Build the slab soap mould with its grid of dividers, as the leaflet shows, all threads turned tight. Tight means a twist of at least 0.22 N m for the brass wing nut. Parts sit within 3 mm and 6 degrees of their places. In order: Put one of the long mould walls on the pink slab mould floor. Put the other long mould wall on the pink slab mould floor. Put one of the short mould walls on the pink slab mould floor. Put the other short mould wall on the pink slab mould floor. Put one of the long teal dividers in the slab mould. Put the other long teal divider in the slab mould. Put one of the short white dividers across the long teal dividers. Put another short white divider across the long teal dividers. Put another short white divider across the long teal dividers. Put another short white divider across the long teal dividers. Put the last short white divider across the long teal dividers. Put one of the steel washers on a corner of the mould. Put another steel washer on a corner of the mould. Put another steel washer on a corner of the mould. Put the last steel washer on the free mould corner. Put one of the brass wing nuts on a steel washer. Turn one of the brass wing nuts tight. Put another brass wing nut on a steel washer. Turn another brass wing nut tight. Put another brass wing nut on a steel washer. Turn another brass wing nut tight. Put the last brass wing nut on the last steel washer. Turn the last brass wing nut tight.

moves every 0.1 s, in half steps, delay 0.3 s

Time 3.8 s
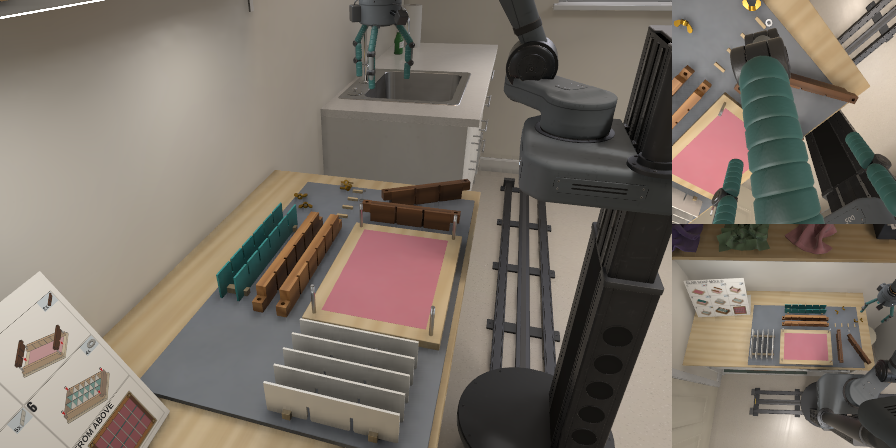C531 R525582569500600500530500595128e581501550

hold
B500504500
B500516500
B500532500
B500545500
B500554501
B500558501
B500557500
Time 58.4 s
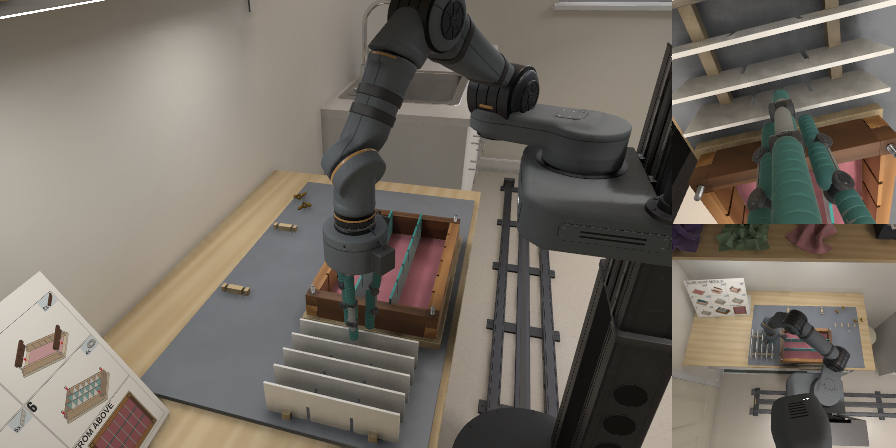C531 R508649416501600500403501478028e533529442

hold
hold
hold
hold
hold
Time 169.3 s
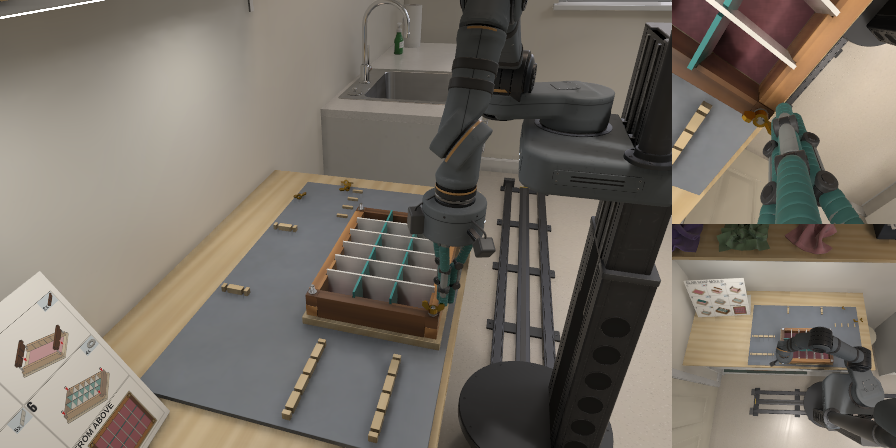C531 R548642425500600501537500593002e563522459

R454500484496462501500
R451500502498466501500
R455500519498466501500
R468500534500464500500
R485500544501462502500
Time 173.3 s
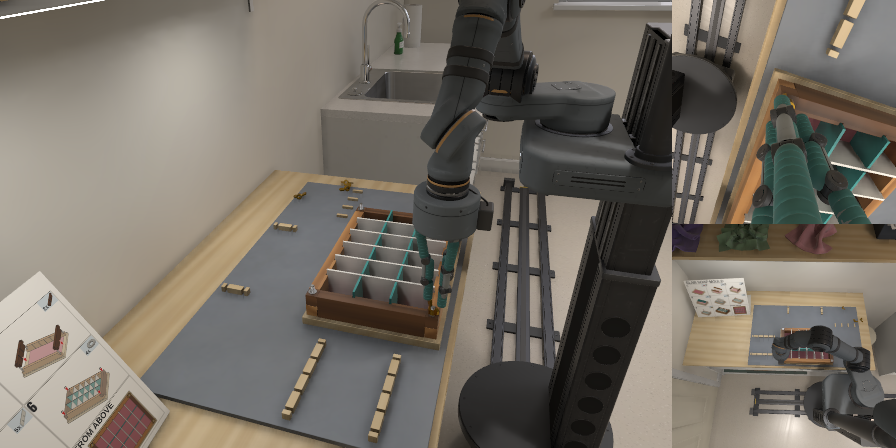C531 R541636424500600500432500427026e561520461

hold
hold
R500502500500472500500
R502504499500444500500
R500504500500432500500
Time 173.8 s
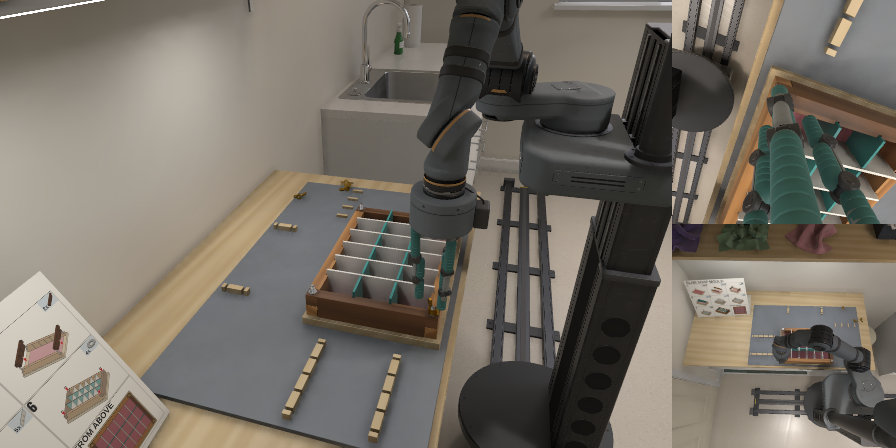C531 R541636424500600500432500427037e561520461

R500506500500438500500
R500516500500460500500
R500528500
R500532500
R500526500
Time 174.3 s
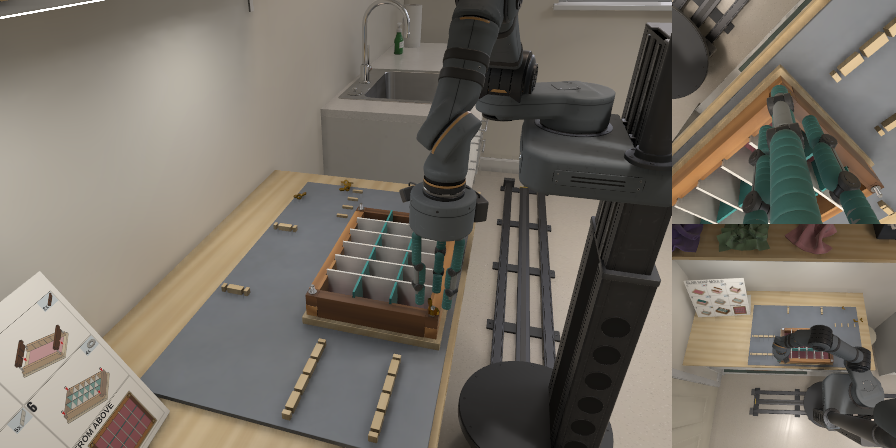C531 R542638424500600500475500403037e560521461

R500514500
R500504500500500500472
hold
R500500500
hold
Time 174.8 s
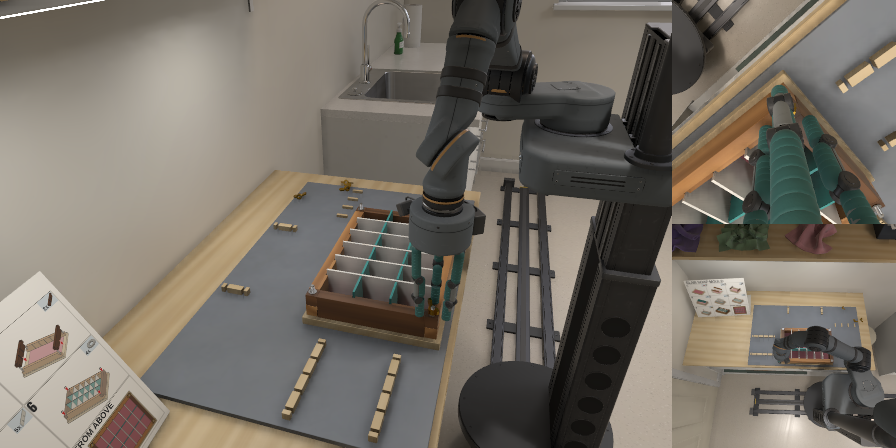C531 R542644424500600500476500403037e559525458

hold
hold
hold
hold
R500500500500508500500
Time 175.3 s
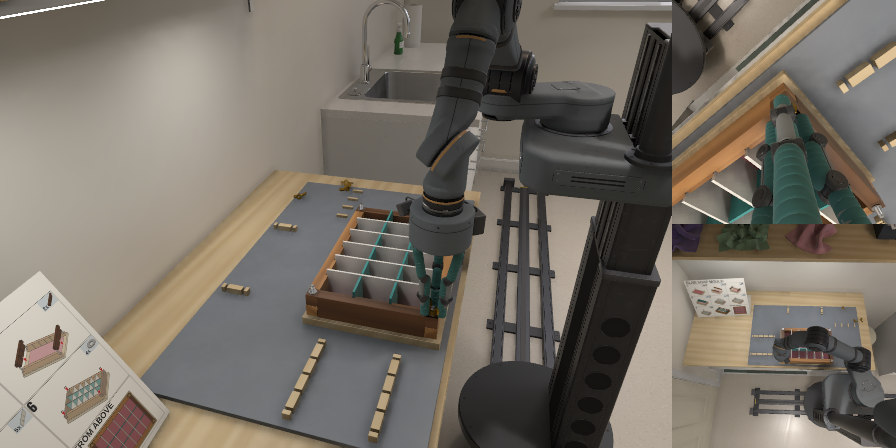C531 R542644424500600500476500403017e559525458

R500500500499548498500
R499500498499590498500e499504504
R499500498499612498500
R499500498499614498500
R499500498499616498500
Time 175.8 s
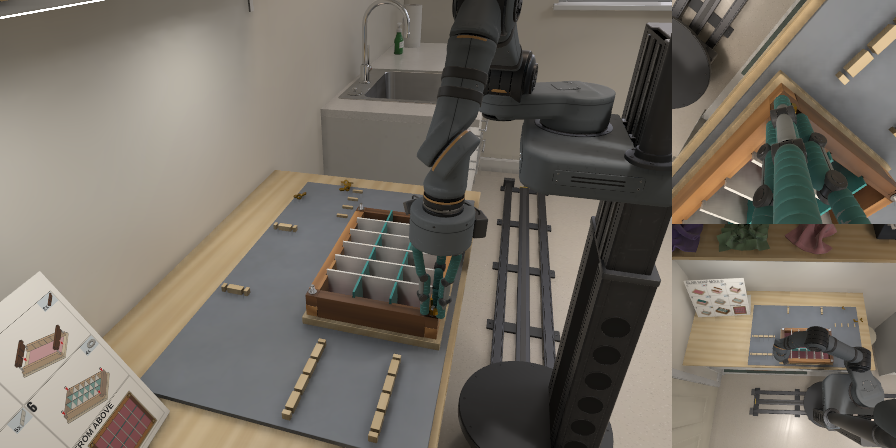C531 R542644424499600500445500417017e559525459

R499500498500616500500
R499500498500614500500
R499500498498614499500
R500500500498616501500
R500500500498614501500
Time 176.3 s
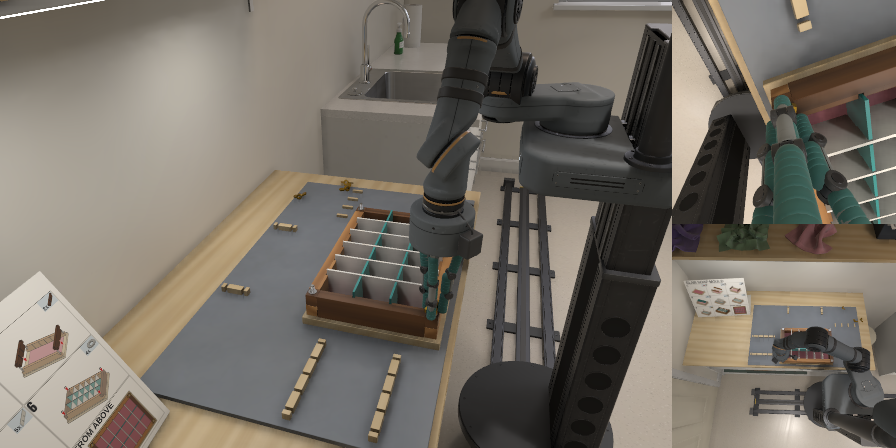C531 R542644424499600501400499508016e559525458

R500500500498616501500
R500500500498614501500
R500500500498614501500
R500500500501614502500
R500500500501614502500e502504506
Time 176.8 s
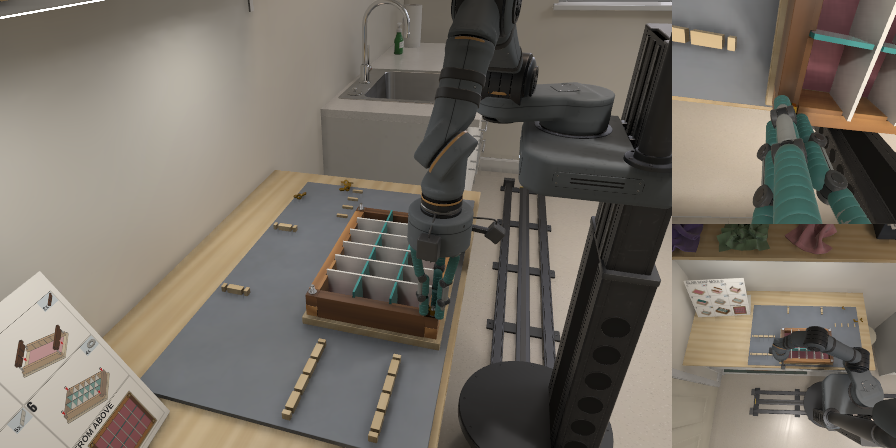C531 R541644424500600500460500592016e559525458

R500500500501612502500
R500500500499586502500
R500500500501556502500
R500500500501530502500
hold
